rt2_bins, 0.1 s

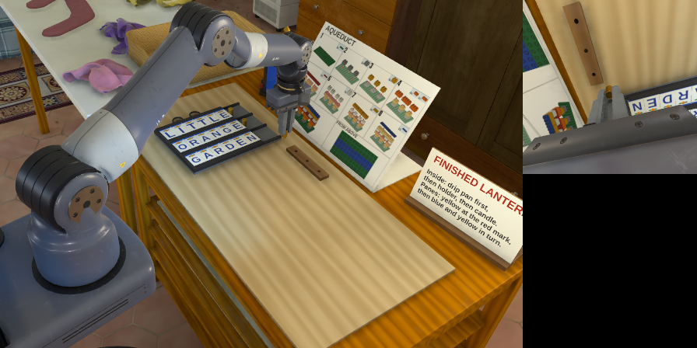R 691 84 92, -1 -1 -100, -99 11 1, 11. Base. Camera -182 -664 878, 56 53 -64, 72 -69 6

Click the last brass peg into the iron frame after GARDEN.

0 126 145 127 128 128 128 255 128 128 128
